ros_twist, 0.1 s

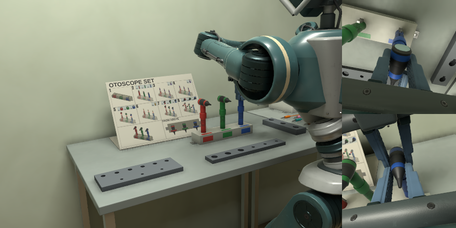R 462 -75 971, 95 0 -31, 0 -100 -1, 21. L 495 -75 970, 0 0 -100, 1 -100 0, 27. Base. Camera -587 796 1248, 87 -42 -24, -44 -89 -5

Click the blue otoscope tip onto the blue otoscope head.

right_twist: {linear: {x: 0.000, y: 0.000, z: 0.000}, angular: {x: 0.00, y: 0.00, z: 0.00}}
right_gripper: {position: 0.040}
left_twist: {linear: {x: 0.000, y: 0.000, z: 0.000}, angular: {x: 0.00, y: 0.00, z: 0.00}}
left_gripper: {position: 0.046}
cmd_vel: {linear: {x: 0.000, y: 0.000}, angular: {z: 0.00}}
